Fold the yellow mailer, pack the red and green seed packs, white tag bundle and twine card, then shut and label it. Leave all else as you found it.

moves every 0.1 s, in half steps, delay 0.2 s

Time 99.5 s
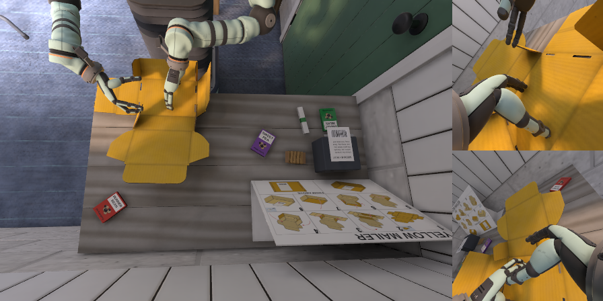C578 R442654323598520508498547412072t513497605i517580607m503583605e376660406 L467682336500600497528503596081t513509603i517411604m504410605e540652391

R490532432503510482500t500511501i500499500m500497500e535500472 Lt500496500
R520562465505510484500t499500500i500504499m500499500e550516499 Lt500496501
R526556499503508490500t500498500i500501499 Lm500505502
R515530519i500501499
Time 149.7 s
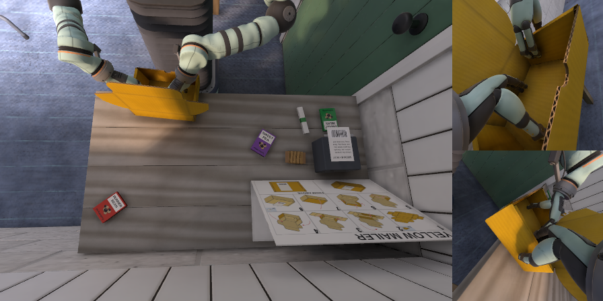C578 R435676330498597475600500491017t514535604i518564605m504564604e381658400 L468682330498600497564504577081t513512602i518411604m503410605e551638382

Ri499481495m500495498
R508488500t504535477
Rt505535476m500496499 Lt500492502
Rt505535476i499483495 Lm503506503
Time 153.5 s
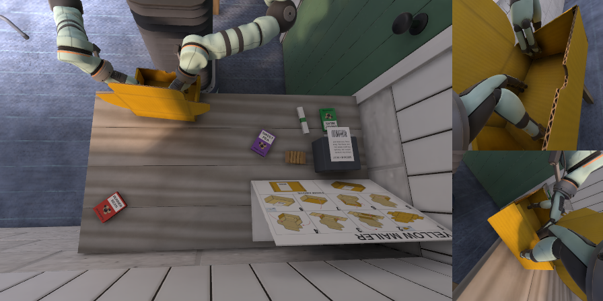C578 R435676330497597475600501491004t513541604i516556604m503557604e382658400 L469682330498600497564504576081t512511602i518411604m504411605e551638382

R506512504470498502500t503528483i501490497m501500500 Lt508495501m502500501
R508518504470500502500t503527485i500491498
R508520502470500502500t504523488
R508522502472498504500t504522488i500492497
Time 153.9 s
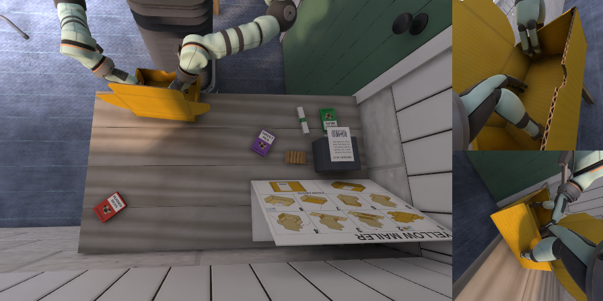C578 R435677330497590457600500491004t512541604i518557604m503559604e383663410 L469682330498600497565504576081t512510602i518411604m503410606e551638382

R508522500476498503500t505522489i499492498e514516541 Lm503501500
R508520498482500503500m500500499e516512535
R506522496490500503500t506522489i500493498
R506522496t506522489
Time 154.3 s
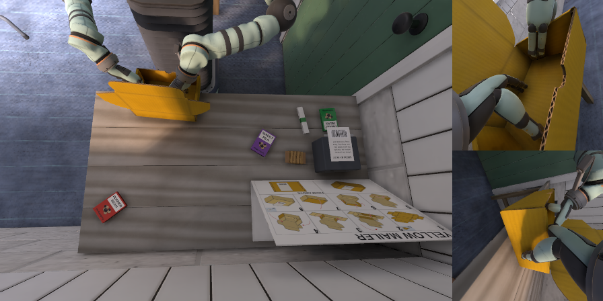C578 R435678331496580440600498491005t509540604i517556604m504558604e385665418 L469682331498600497565503576081t512510602i518411604m503410605e551638382

Lt508497501m503502501
Rm500500501
Rt506521490
Ri500494499
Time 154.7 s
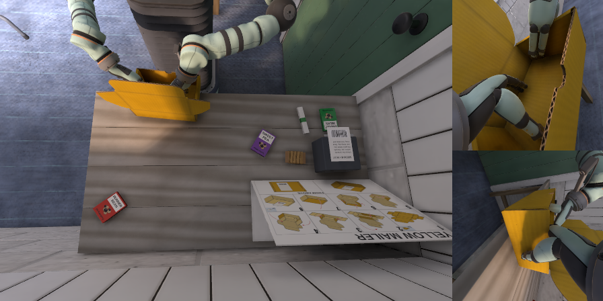C578 R435678331496579439600498490005t509540604i518556604m504559604e385666418 L469682330499600497565503576081t512510602i518411604m503410605e551638382

hold
Lt507496500m504502501
hold
Lm504503501
hold
Lt507496501
Rt507522489 L498518502t505494503i500503501m502504501
Rt507524487i499492497m500499499 L498486504502492502500t502491504i500508502m500507501
L500442506502482502500t502492503i500508501
R502518496494498504500i500490497 L510404505500478502500t499495501m499505500
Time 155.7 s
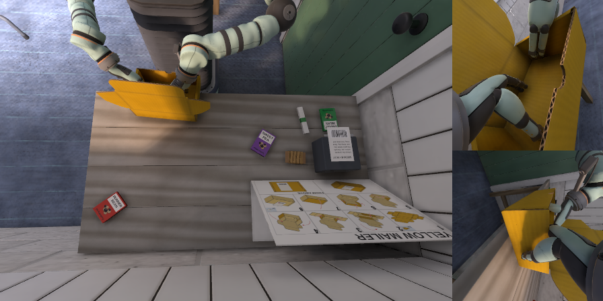C578 R436679331496579439600498491004t508542603i518558604m504560604e385666418 L468681331499600498563502578081t514507603i518414605m505412605e551638382

L523396511500478500500m499504500
R498508502t508521489 L547414512500476500500t499492501i500504501m500502500
R496498504 L577442512500476500500t499500500i499500500m500502500
R496496504 L595462513500476498500t500501500i500499500
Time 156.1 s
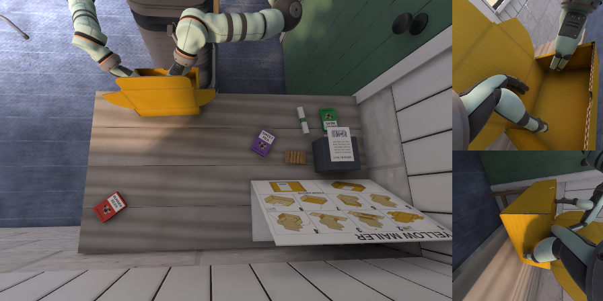C578 R436679330496579438600498491004t508543602i518559604m504561604e385666419 L474661333498600498548503588069t513501605i518420605m504418606e555632380

L603476515500476498500
R498498494498498502500 L603482517500478498500i500499500
R499500478498496500500 L603484517500478498500
R498500468498494500500t506519490 L573488510502484500500
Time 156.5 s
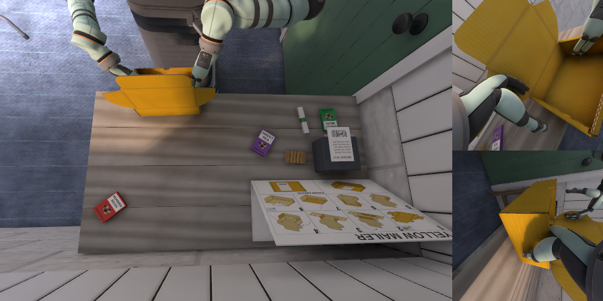C578 R435678330495578438600500492004t509544602i518559604m504562604e384665418 L496655335498600497531504595070t513501605i518419605m504419606e571625389

R498500466t504512495i499493499m499498500 L530494502
R498500466500496500500 L504498500500498498500
R498498468500494500500t504513494e504492470
R498498468498494500500t505515494i499491498m500496499
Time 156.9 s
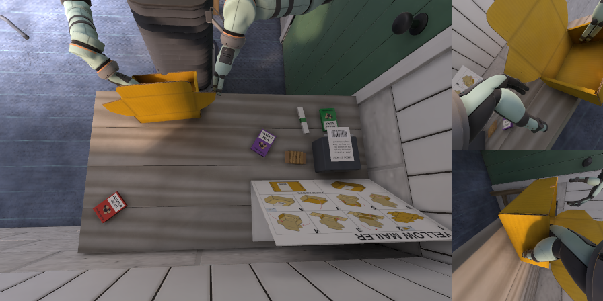C578 R435678322498578438600499496005t509543603i518560604m504563604e383663411 L506654336499600497524503597070t513502605i518419605m504419606e578622395

R500498468498496500500m500495499
R501498478
Rt505517493i499489498m500494499 L500498502
R498500500t505516493i499490498
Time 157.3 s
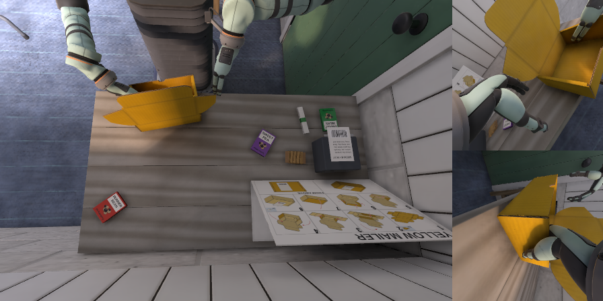C578 R436678315500578437600499499005t509543603i518559604m504563605e384661405 L506654336499600497524503597070t513502605i518419605m504419606e578622394

R498500502500500500500
Rt505517492
Rt505516493
B506501500
Rt506517492 B518503499
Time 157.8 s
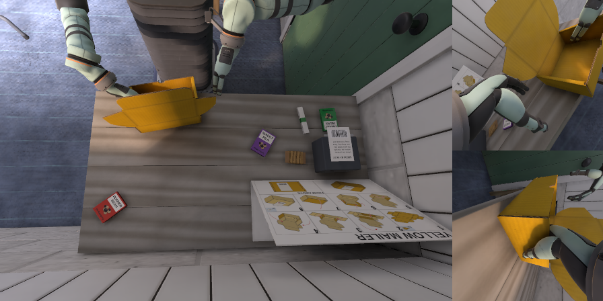C578 R436678315500578437600499499005t508544603i517559605m504562605e384661405 L506654336499600497524503597070t513502605i518419605m504419606e578622395

Rt505516493i500490498 B531506499
B542508499
B550509498
Rt505517492 B551509498
